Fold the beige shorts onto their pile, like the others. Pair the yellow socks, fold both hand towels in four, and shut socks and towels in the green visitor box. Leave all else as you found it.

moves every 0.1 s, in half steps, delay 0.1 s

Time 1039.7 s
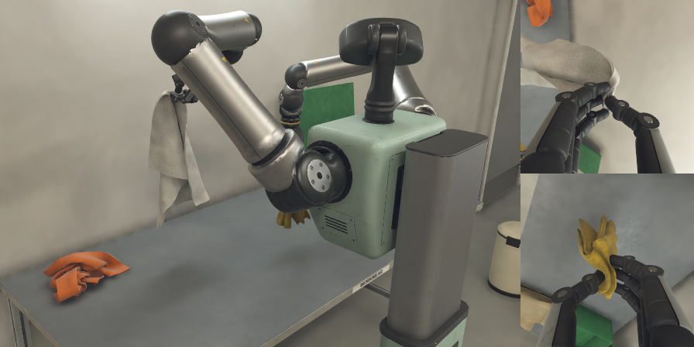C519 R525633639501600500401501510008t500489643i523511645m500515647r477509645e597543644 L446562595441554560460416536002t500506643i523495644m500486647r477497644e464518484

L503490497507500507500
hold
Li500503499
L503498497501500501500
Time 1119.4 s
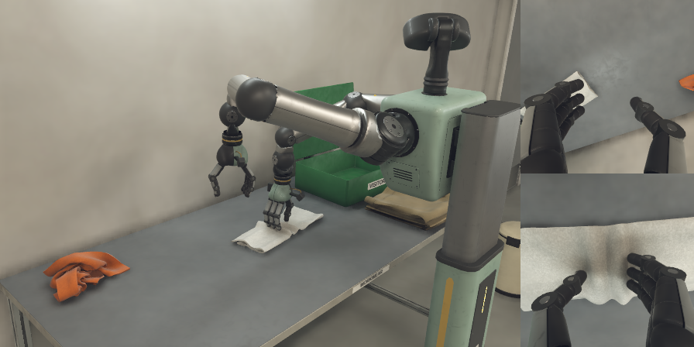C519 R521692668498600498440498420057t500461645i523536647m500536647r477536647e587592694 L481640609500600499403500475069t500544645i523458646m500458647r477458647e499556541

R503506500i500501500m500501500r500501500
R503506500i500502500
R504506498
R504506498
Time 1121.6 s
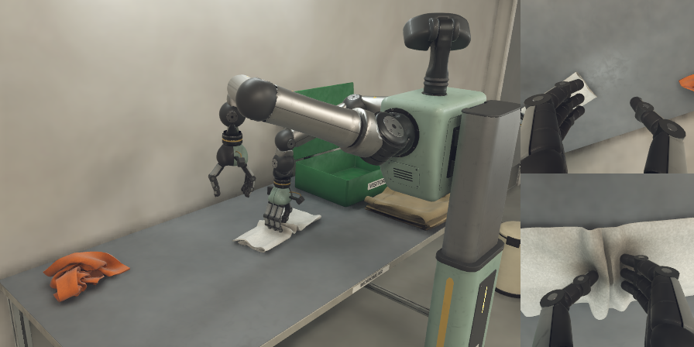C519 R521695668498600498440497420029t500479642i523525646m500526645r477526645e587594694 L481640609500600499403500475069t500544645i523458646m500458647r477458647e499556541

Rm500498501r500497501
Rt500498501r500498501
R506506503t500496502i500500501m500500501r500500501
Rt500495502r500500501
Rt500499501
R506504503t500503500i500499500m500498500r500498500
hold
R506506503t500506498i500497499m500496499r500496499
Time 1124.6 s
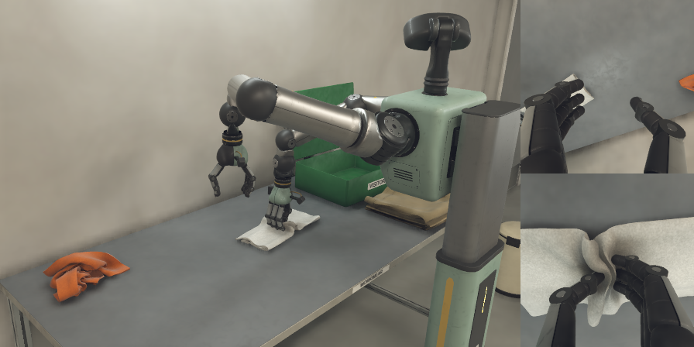C519 R521695669498600498440497420013t500488643i523515645m500519646r477515645e587594694 L481640609500600499403500475069t500544645i523458646m500458647r477458647e499556541

R504490504501502499500
R504480504
R504470501t500510496
R503464500i500496499m500491498r500496499
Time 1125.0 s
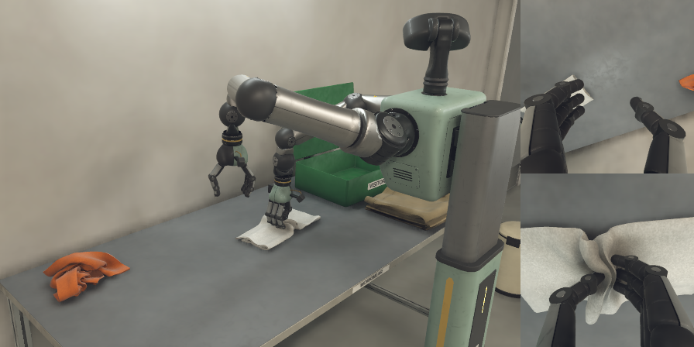C519 R522692669499600499439498421013t500488643i523514645m500518646r477514645e587592695 L481640609500600499403500475069t500544645i523458646m500458647r477458647e499556541

R503458500500502500500e496466499
R503456500e494456497
R501452501i500496499r500495499
R503448500501502499500m500491497
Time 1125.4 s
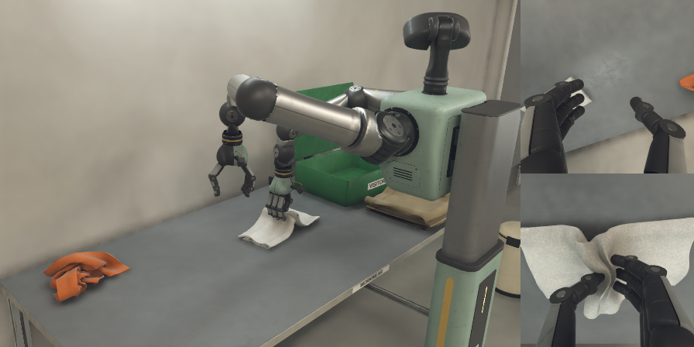C519 R522683669499600499439498421013t500488643i523514645m500518647r477514645e587584696 L481640609500600499403500475069t500544645i523458646m500458647r477458647e499556541

R503446503e497460492
R503444500t500511496i500495499e498450490
R503444500e501454493
R504446501501502499500m500490497e501456490
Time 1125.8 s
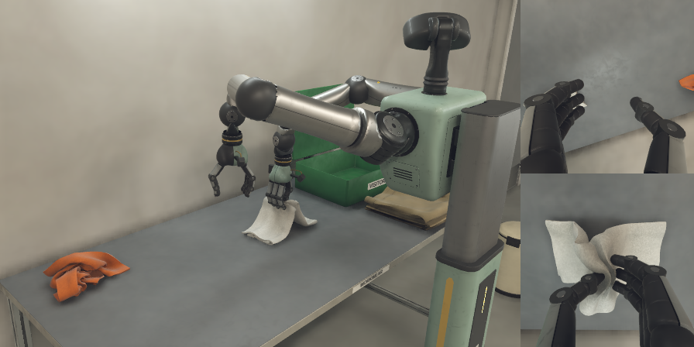C519 R522672670499600500438499422013t500488643i523513646m500518646r477513645e588574695 L481640609500600499403500475069t500544645i523458646m500458647r477458647e499556541

R503444503i500495498r500495499e500452486
R503448503t500512495e501458487
R503448503499502499500e504462490
R503450503e504460487
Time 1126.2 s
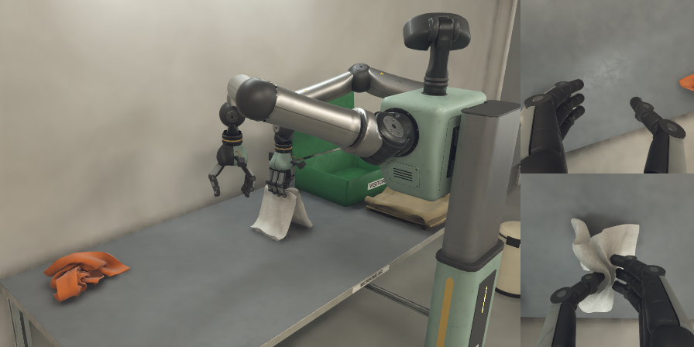C519 R522661670500600500437500422013t500488644i523513646m500518647r477513646e589564694 L481640609500600499403500475069t500544645i523458646m500458647r477458647e499556541

R507452507501502501500e508462494
R512452511503504503500m500489497e514468502
R519448521503504503500e523464511
R524444530504504504500i500495498e530452512
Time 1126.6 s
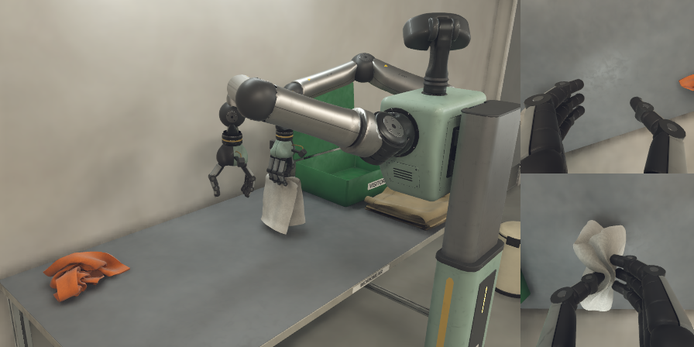C519 R523650672499600501435501424012t500488644i523513646m500518647r477513646e593556695 L481640609500600499403500475069t500544645i523458646m500458647r477458647e499556541

R529442536504506504500e537448516
R534442540504506504500
R535442544504504504500
R535446544504504504500
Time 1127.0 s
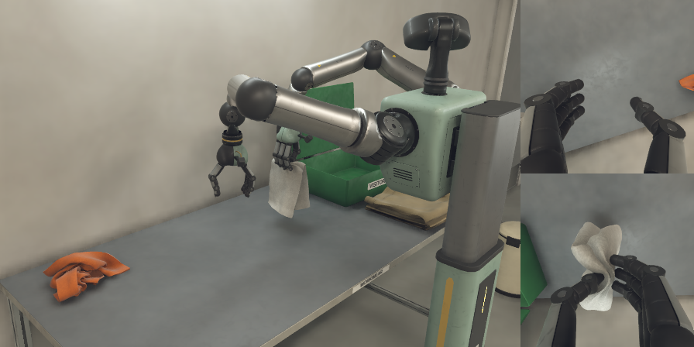C519 R529638680496600505433501426012t500488644i523513646m500518647r477513646e603545700 L481640609500600499403500475069t500544645i523458646m500458647r477458647e499556541

R534450543504504504500e544466517
R534452543504506504500e544456506
R529460536503506503500e538462503
R526466530503504503500
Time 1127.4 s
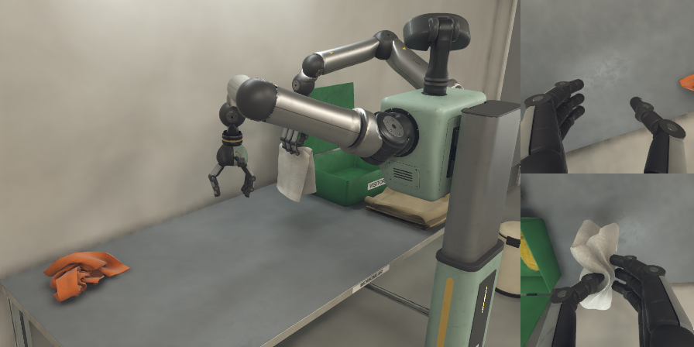C519 R536628690493599508430501429012t500488644i523513645m500518647r477512646e613537703 L481640609500600499403500475069t500544645i523458646m500458647r477458647e499556541

R520476522503502503500
R513484515503504503500
R507492507
hold
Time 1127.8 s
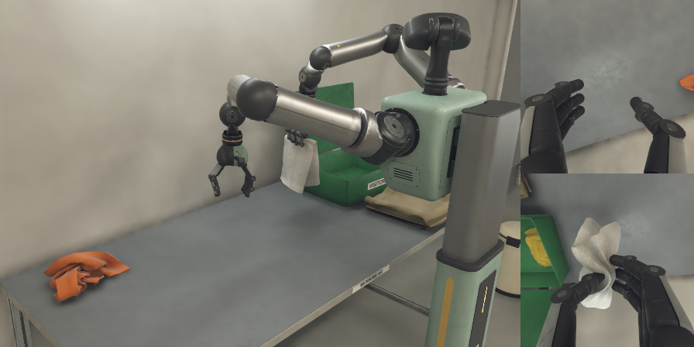C519 R539624694491599510428501430012t500488644i523512645m500518647r477512646e617535705 L481640609500600499403500475069t500544645i523458646m500458647r477458647e499556541

hold
hold
hold
hold
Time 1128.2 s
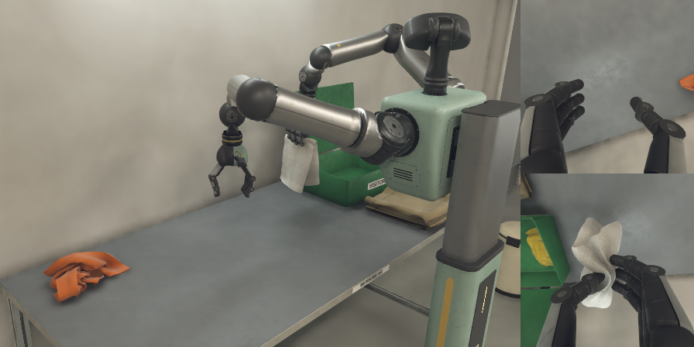C519 R539623694491599510428501430012t500488644i523512645m500518647r477512646e617535705 L481640609500600499403500475069t500544645i523458646m500458647r477458647e499556541

hold
hold
hold
hold
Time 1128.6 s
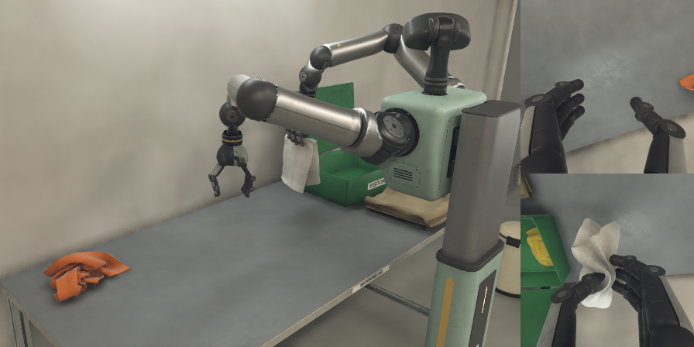C519 R539623694491599510428501430012t500488644i523512645m500518647r477512646e617535705 L481640609500600499403500475069t500544645i523458646m500458647r477458647e499556541

hold
hold
hold
hold
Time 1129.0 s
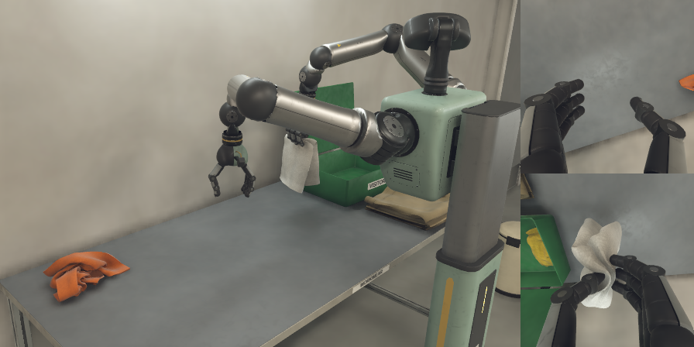C519 R539623694491599510428501430012t500488644i523512645m500518647r477512646e617535705 L481640609500600499403500475069t500544645i523458646m500458647r477458647e499556541

hold
hold
hold
hold
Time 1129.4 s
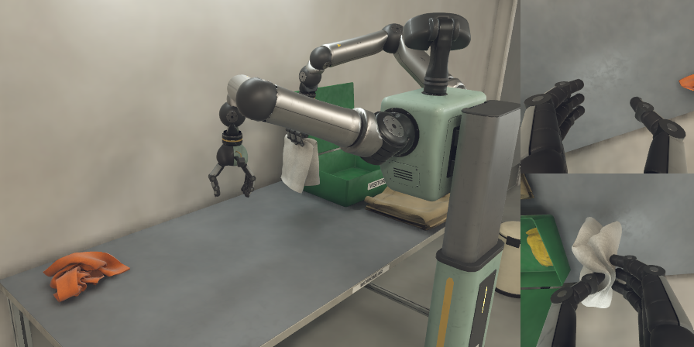C519 R539623694491599510428501430012t500488644i523512645m500518647r477512646e617535705 L481640609500600499403500475069t500544645i523458646m500458647r477458647e499556541

hold
hold
hold
hold
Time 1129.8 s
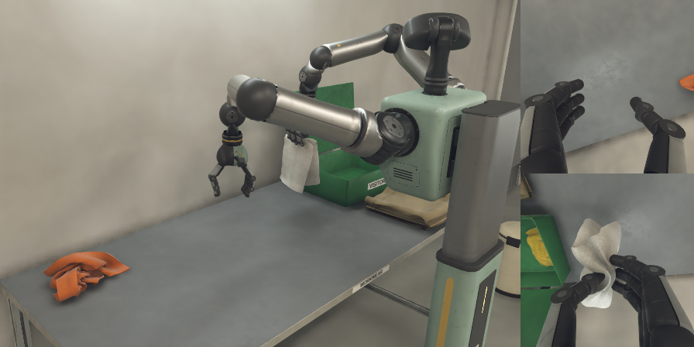C519 R539623694491599510428501430012t500488644i523512645m500518647r477512646e617535705 L481640609500600499403500475069t500544645i523458646m500458647r477458647e499556541

hold
hold
hold
hold
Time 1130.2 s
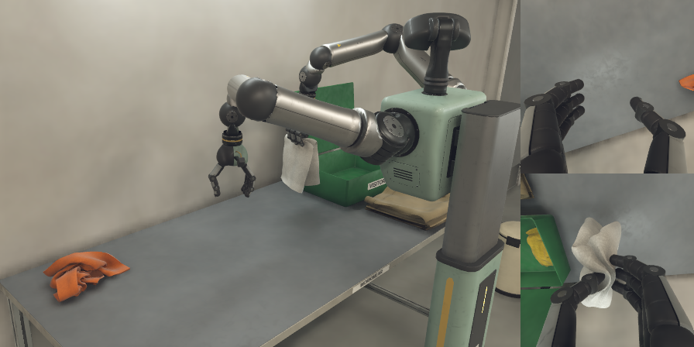C519 R539623694491599510428501430012t500488644i523512645m500518647r477512646e617535705 L481640609500600499403500475069t500544645i523458646m500458647r477458647e499556541

hold
hold
R507498507
R513496515504500498500
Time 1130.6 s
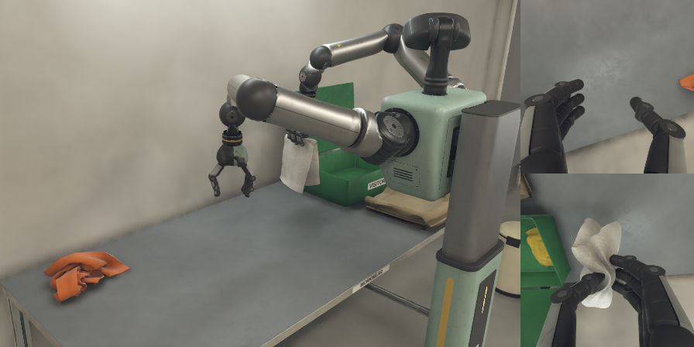C519 R539623695491599510428501430012t500488644i523512645m500518647r477512646e617535705 L481640609500600499403500475069t500544645i523458646m500458647r477458647e499556541

R521496528506502497500
R525496537506502497500
R533496550504502498500
R542494561506502497500
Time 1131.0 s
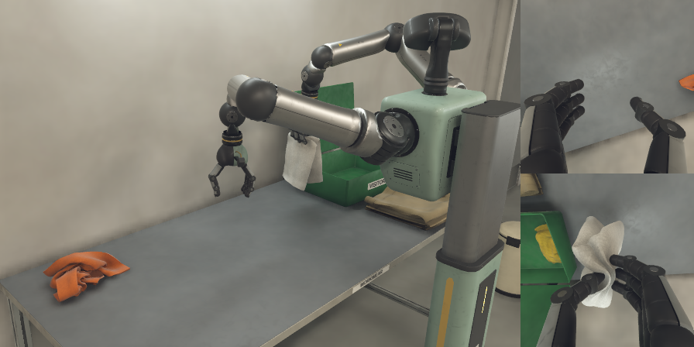C519 R543623703493599514428505431012t500488644i523512645m500517647r477512646e621534707 L481640609500600499403500475069t500544645i523458646m500458647r477458647e499556541

R549494571507502496500e533492515
R552494576507502496500e536492514
R554492583507502496500e539498517
R555492587507502496500e540500519
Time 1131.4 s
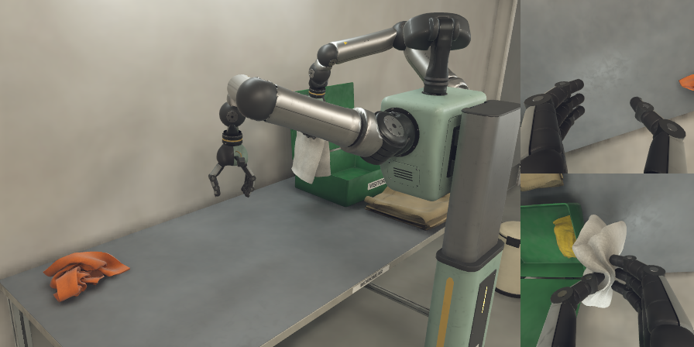C519 R554622720496598519427510432012t500488644i523512645m500517647r477512646e629533711 L481640609500600499403500475069t500544645i523458646m500458647r477458647e499556541

R559494592508502497500e540500519
R562494594508502497500r500496498e539502517
R564494593508504494500e534504516
R562494591508504494500e532504513
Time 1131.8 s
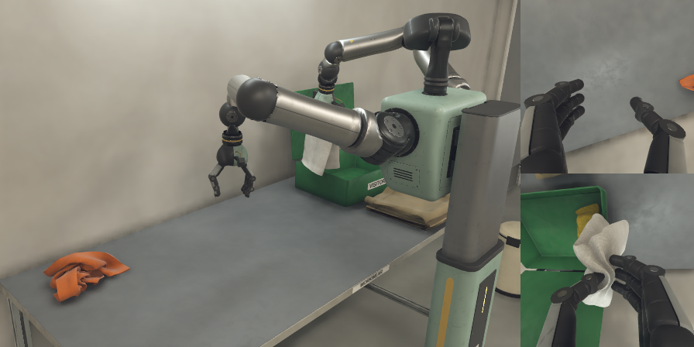C519 R566621740499597524426515434012t500487644i523512645m500517647r477512645e639533715 L481640609500600499403500475069t500544645i523458646m500458647r477458647e499556541

R559496589508502497500e529506513
R558496585508502497500e526506511
R555496579508502494500
R552498573507502496500
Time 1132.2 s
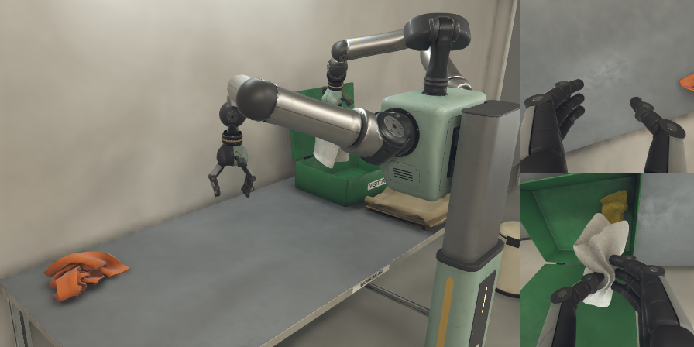C519 R578620759503596529426521436012t500487644i523512645m500517647r477511645e646534717 L481640609500600499403500475069t500544645i523458646m500458647r477458647e499556541

R550500569507502496500
R550500569507502496500t500513494
R550502569507502496500
R553504572507500496500
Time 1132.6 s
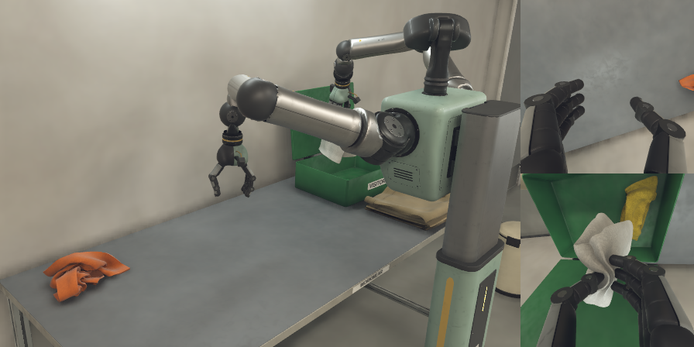C519 R588620774506594532426526438012t500487644i523512645m500517647r477511645e650537720 L481640609500600499403500475069t500544645i523458646m500458647r477458647e499556541

R553504572505500494500e508526518
R555506573507502493500e503526517
R553510569508502494500e502524516
R550508566507500496500e505530518
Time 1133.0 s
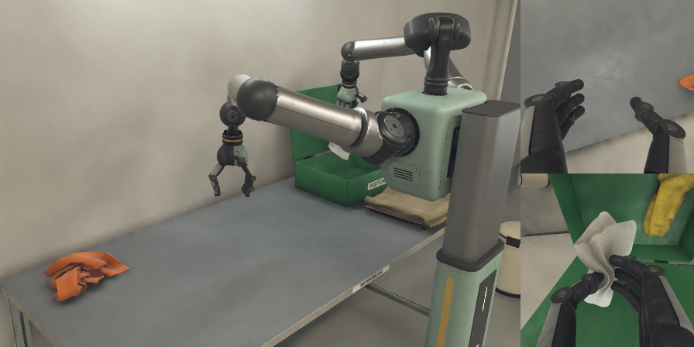C519 R599622790510593536427531440012t500487644i523512645m500517646r477511645e652541723 L481640610500600499403500475069t500544645i523458646m500458647r477458647e499556541

R550510564505500494500e503536520
R547510558505502494500e499538518
R543512551507502496500e498530514
R537514546507500496500
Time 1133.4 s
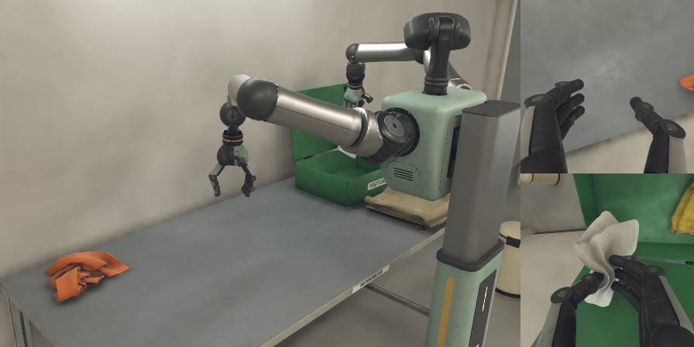C519 R609625804513591539428536441012t500487644i523512645m500517646r477511645e654548727 L481640610500600499403500475069t500544645i523458646m500458647r477458647e499556540

R531512534506500497500
R528514526504500496500e498526511
R520518519e495528511
R519526515
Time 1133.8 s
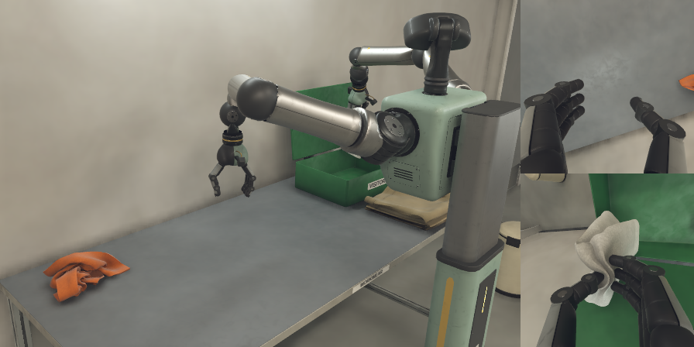C519 R614629811515590541429539442012t500487644i523511645m500516646r477511645e654553729 L481640609500600499403499475069t500544645i523458646m500458647r477458647e499556541

R516534512500502497500
R516542509
R514546508e496540516
R514546508500500500500
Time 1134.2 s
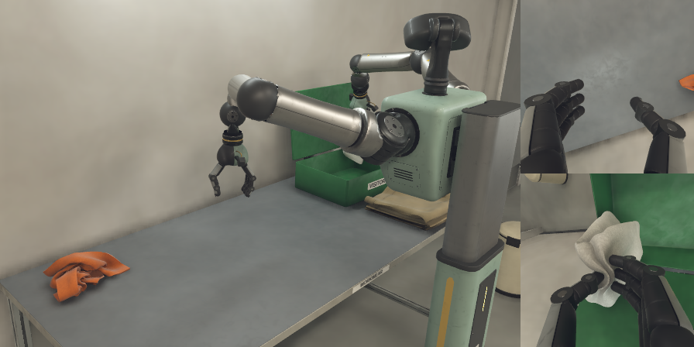C519 R617637813517590541429540442012t500487644i523511645m500516646r477511645e655559731 L481640610500600499403500475069t500544645i523458646m500458647r477458647e499556541

R513546507499500499500
R509538505
R504526501
R504516498e493524507
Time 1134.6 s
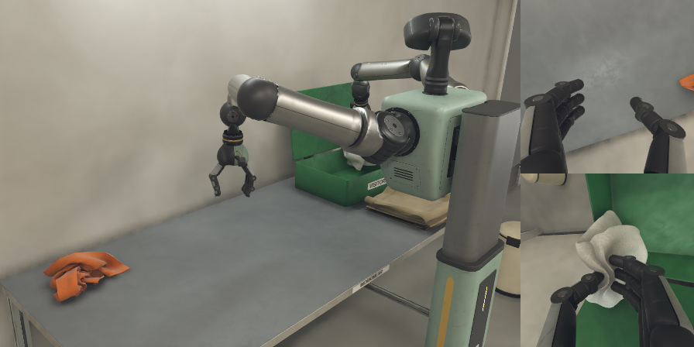C519 R619646815518590540429540442012t500487644i523511645m500516646r477511645e654564733 L481640610500600499403499475069t500544645i523458646m500458647r477458647e499556541

R503506500500500500500
R504502498
hold
hold
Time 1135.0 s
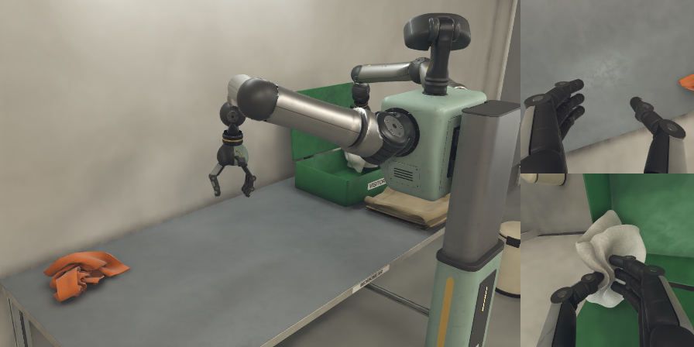C519 R619648815518590539429539442012t500487644i523511645m500516646r477511645e654566733 L481640610500600499403499475069t500544645i523458646m500458647r477458647e499556540

hold
hold
R500496497
R498496496
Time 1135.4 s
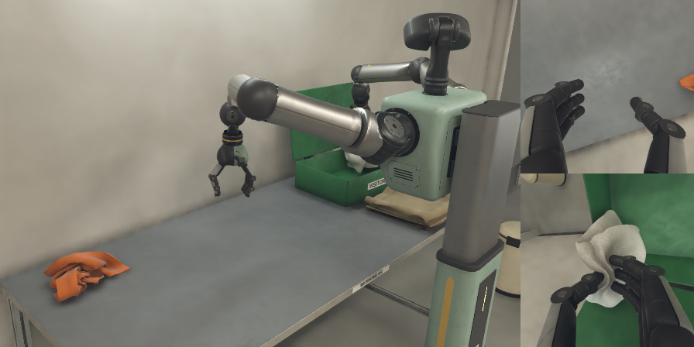C519 R619648815518590539429539442012t500487644i523511645m500516646r477511645e654566733 L481640610500600499403499475069t500544645i523458646m500458647r477458647e499556541

hold
hold
hold
R503504497499500499500
R504510493
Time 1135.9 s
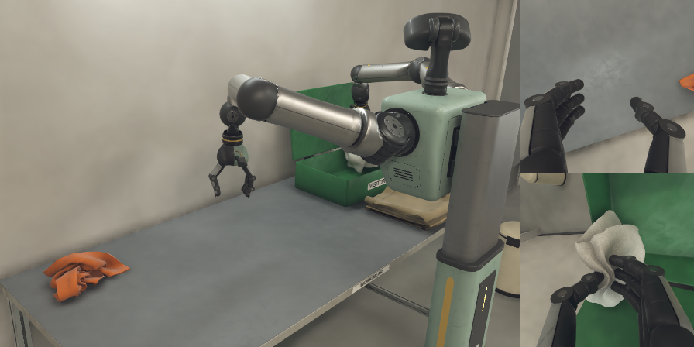C519 R618648815518590539429539441012t500487644i523511645m500516646r477511645e654566733 L481640610500600499403499475069t500544645i523458646m500458647r477458647e499556541

R504520490497500497500
R504526490
R503528491497502497500
R503528491496502499500
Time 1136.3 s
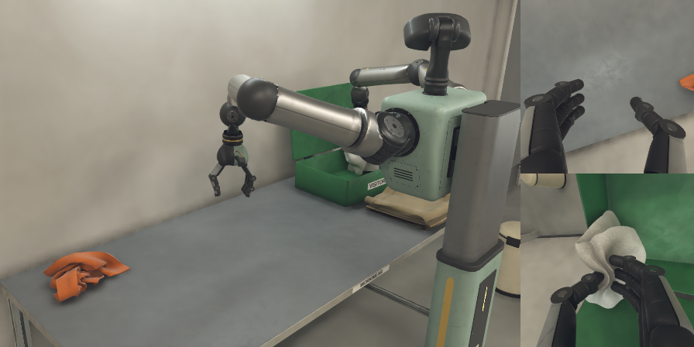C519 R619653814520591537429539441012t500487644i523511645m500516646r477511645e653569734 L481640610500600499403499475069t500544645i523458646m500458647r477458647e499556541

R498526490
R495526490497500500500
R493526487496500502500
R488528483494500500500
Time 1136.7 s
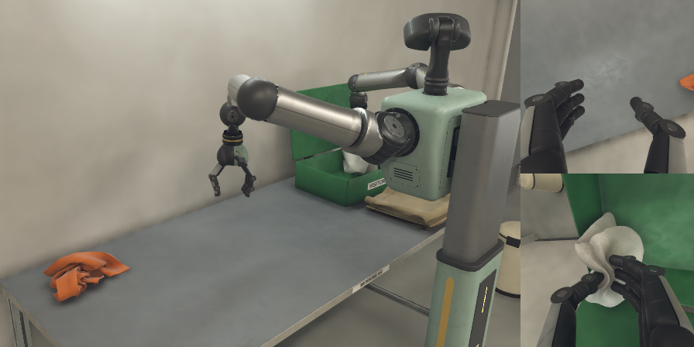C519 R618660812520592534429537440011t500488644i523512645m500517646r477511645e651572734 L481640610500600499403499475069t500544645i523458646m500458647r477458647e499556541

R484530482494500500500
R481530479496500502500
R480532478496500502500
R481532477496500502500
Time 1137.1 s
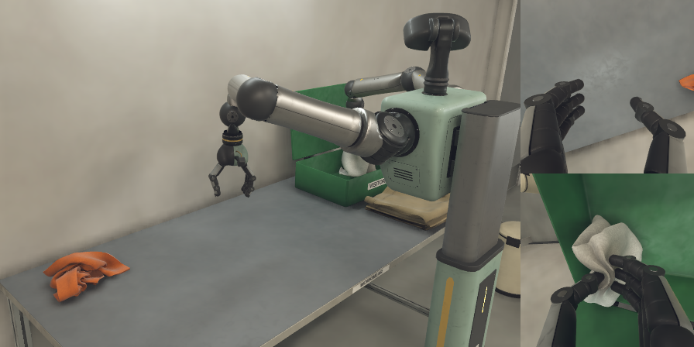C519 R613667808519593530429534439011t500488644i523512645m500517647r477511645e648576734 L481640610500600499403500475069t500544645i523458646m500458647r477458647e499556541

R479532475496500502500
R477532472494500500500
R475532474494500500500
R474532473494500500500
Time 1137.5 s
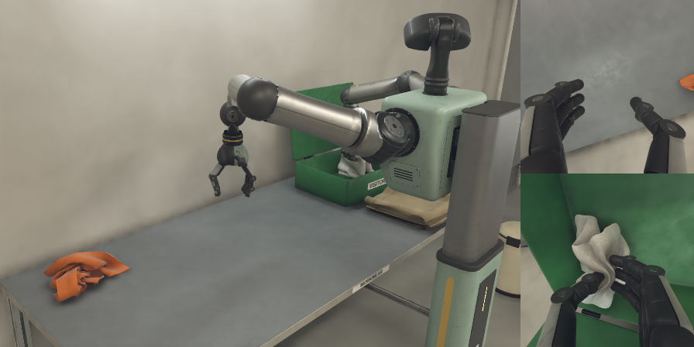C519 R608674803519595527429532438011t500488644i523512645m500517647r477511645e644580734 L481640610500600499403499475069t500544645i523458646m500458647r477458647e499556540

R475532471496500502500i500496499
R477530472496502502500
R478528474496500502500
R478528474494500500500
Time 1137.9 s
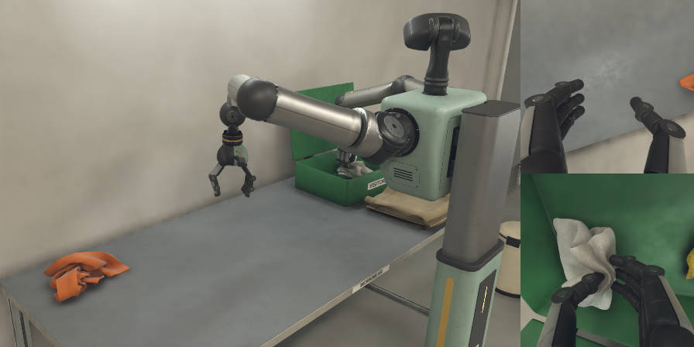C519 R602681797518596523428529437011t500488644i523512645m500517647r477511645e639584733 L481640610500600499403499475069t500544645i523458646m500458647r477458647e499556540

R479524475
R478522477496500502500
R482520481496500502500
R485518481496500502500
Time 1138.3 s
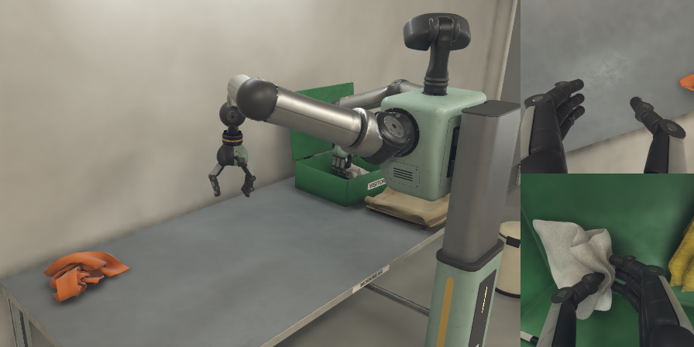C519 R598687792518596520428527436011t500488644i523512645m500517647r477511645e635587732 L481640609500600499403500475069t500544645i523458646m500458647r477458647e499556540

R488514483
R490510488497500500500
R494506492497500500500
R498504493497500500500
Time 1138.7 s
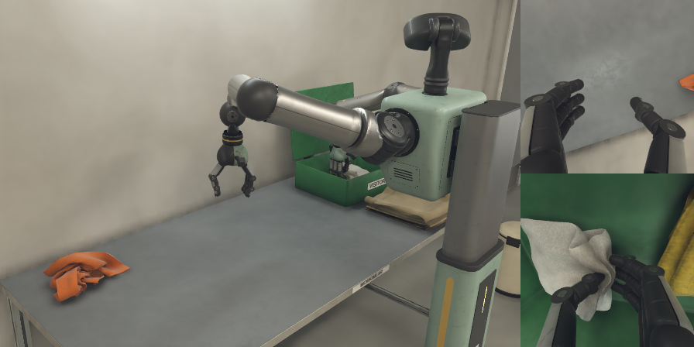C519 R595690790518597518428525436011t500488644i523512646m500517647r477511645e632590731 L481640609500600499403500475069t500544645i523458646m500458647r477458647e499556540

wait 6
R504500498
hold
hold
hold
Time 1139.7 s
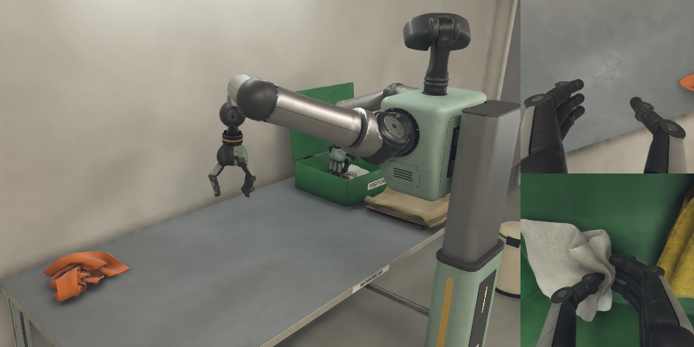C519 R595690789518597517428525435011t500488644i523512646m500517647r477511645e632590731 L481640609500600499403500475069t500544645i523458646m500458647r477458647e499556540

R504494498
R506488500503500500500
R509480503504500501500e506480503
R510472504504500501500e509476505
R513462507506500500500
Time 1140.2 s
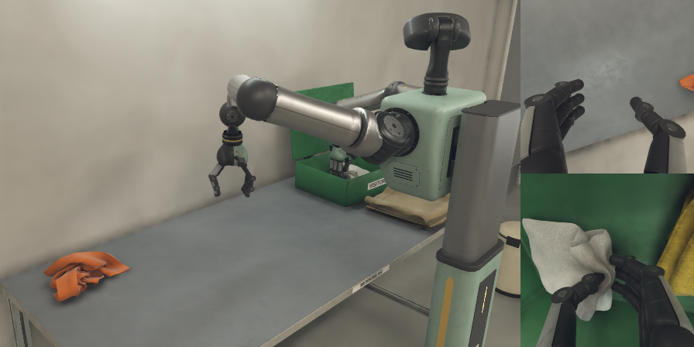C519 R596687790517597519428526436011t500488644i523512646m500517647r477511645e635585732 L481640610500600499403500475069t500544645i523458646m500458647r477458647e499556541

R517460508504500498500
R516450512506500500500
R520450511
R520446514506500500500
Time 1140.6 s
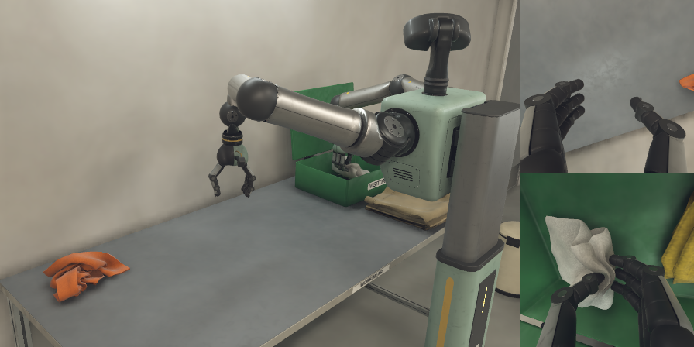C519 R599678793518596523428528437011t500488644i523512646m500517647r477511645e640580733 L481640610500600499403500475069t500544645i523458646m500458647r477458647e499556540

R522446515507500498500
R522448512
R522448515506500500500
R522452515507498498500
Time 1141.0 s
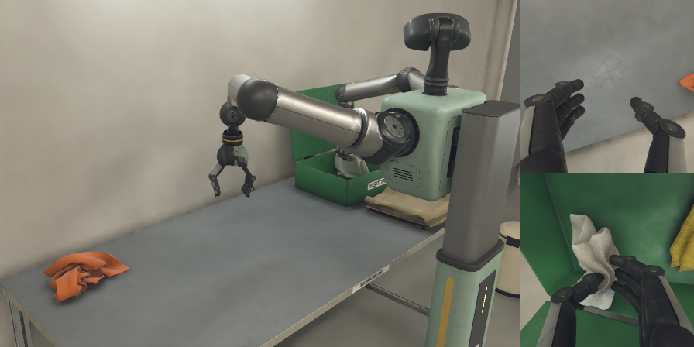C519 R603667796518595526428531438011t500488644i523512645m500517647r477511645e646574734 L481640609500600499403500475069t500544645i523458646m500458647r477458647e499556540

R522456515
R522458515504500498500
R522460515506502497500
R523458516507500496500
